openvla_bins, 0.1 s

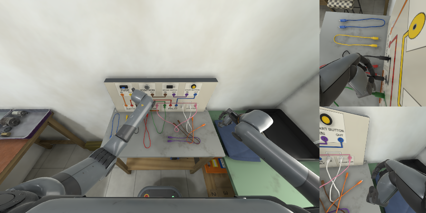R 352 91 628, -35 52 78, 56 -55 62, 11, tips 18 27 107, 26 65 109, 6 44 75, -13 40 67. L -109 23 806, 42 3 91, 57 -78 -24, 0, tips 15 -38 107, 24 -53 108, 6 -45 64, -14 -43 57. Base. Head 0 49. Camera 700, 0 -66 -75

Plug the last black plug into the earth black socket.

128 128 128 128 128 128 29 128 128 128 128 128 128 128 128 128 128 128 128 128 126 130 128 128 128 0 128 128 128 128 128 128 128 128 128 128 128 128 128 128 128 128 128
